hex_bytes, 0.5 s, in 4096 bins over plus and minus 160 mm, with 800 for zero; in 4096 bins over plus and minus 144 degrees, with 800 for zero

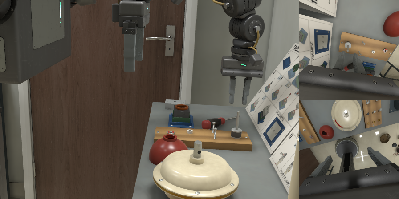R -27 150 791, 0 100 0, -11 0 -99, 110. L 267 306 1061, -1 100 0, -100 -1 7, 26. Base. Camera 444, 1 29 96, 100 -4 0

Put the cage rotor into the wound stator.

8008008008008008000008237D6867800800800C42800800800
